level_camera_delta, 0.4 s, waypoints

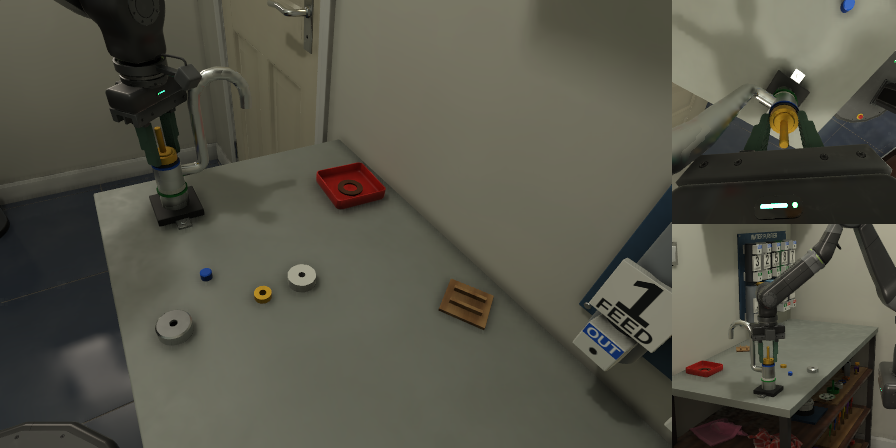R -262 359 569, 0 100 0, -36 0 -93, 37. Base. Camera 481, 5 66 75, 100 -7 0

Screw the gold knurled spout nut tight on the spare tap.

R500500500500425501515 B500500500
